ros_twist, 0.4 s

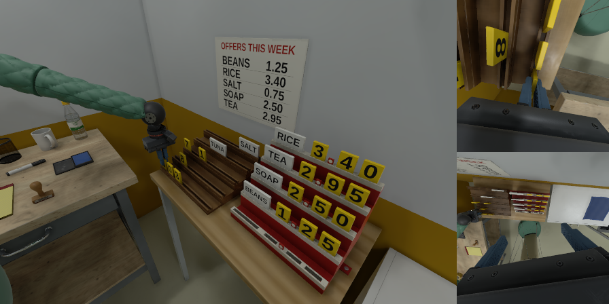R 654 -227 678, 0 0 -100, 0 -100 0, 110. L 655 343 3, 0 0 -100, -95 30 0, 7. Camera 199 -256 474, 72 45 -53, 51 -86 -3

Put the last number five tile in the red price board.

right_twist: {linear: {x: 0.000, y: 0.000, z: 0.000}, angular: {x: 0.00, y: 0.00, z: 0.00}}
right_gripper: {position: 0.110}
left_twist: {linear: {x: 0.000, y: -0.001, z: 0.105}, angular: {x: 0.00, y: 0.00, z: 0.00}}
left_gripper: {position: 0.000}
